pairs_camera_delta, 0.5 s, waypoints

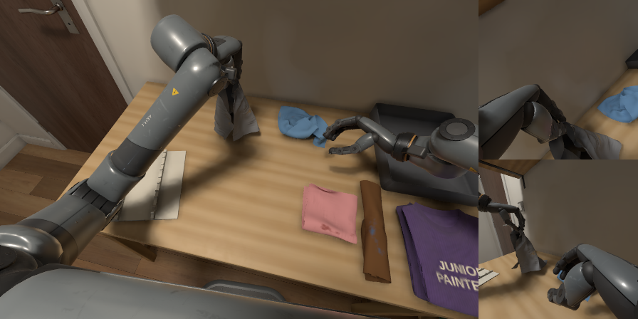R 242 -45 568, -74 31 59, -11 -93 36, 28, tips 17 25 123, 26 69 124, 6 69 124, -15 70 121. L -13 -219 568, 16 30 94, -41 89 -21, 0, tips 17 -35 124, 24 -51 125, 6 -49 124, -13 -48 121. Base. Head 8 55. Camera 579, 0 -57 -82

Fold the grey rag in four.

R: position x=-3 y=-11 z=+8 rotation rx=-3.6 ry=-4.2 rz=+16.9 grip=+1 thumb thumb_x=+0 thumb_y=+0 thumb_z=+0 index index_x=+0 index_y=+0 index_z=+0 middle middle_x=+0 middle_y=+0 middle_z=+0 ring ring_x=+0 ring_y=+0 ring_z=+0 | L: position x=+5 y=-23 z=-55 rotation rx=+4.1 ry=+3.4 rz=+1.1 thumb thumb_x=+1 thumb_y=-15 thumb_z=-5 index index_x=-1 index_y=+10 index_z=-3 middle middle_x=+0 middle_y=+2 middle_z=-1 ring ring_x=+0 ring_y=+0 ring_z=+0
